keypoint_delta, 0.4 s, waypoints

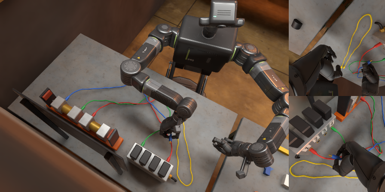R 153 1005 261, 29 84 -45, -88 42 22, 2, tips 17 34 106, 18 58 108, 6 45 63, -10 42 56, -22 42 51. L 331 942 233, -72 35 59, -34 -93 13, 14, tips 17 -26 107, 18 -68 108, 6 -43 74, -10 -41 66, -21 -39 60. Base. Camera 1943, 2 90 44, 100 -2 0

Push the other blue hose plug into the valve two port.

R500509507482489474495488480t501510495i502490494m500500500r500500500l501499500 L500500500502504500499495501t500499500m500499499r500500500l500500500 B500500500
